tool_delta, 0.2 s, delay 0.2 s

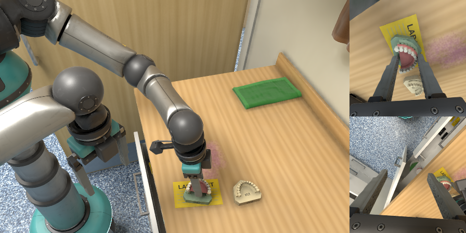R -136 496 294, 0 100 0, 66 0 75, 80. L 63 650 355, 18 98 -2, 13 -1 99, 37. Camera 700, 0 74 67, 100 0 0

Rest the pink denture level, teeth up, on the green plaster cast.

R500500500 L499500500500500500521
